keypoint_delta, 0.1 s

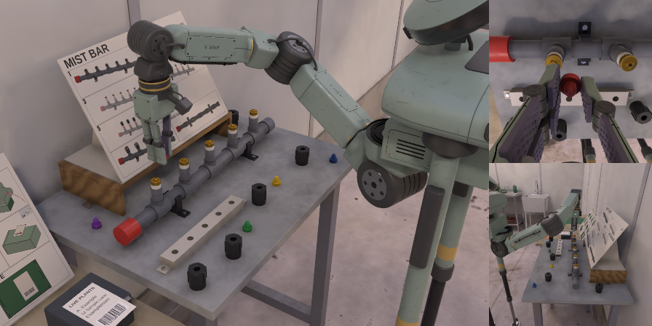R -177 622 1049, 1 100 0, 55 -1 84, 20. Base. Camera 798, 0 53 85, 100 0 0

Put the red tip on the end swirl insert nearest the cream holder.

R486510485503500509493500493 B500500500
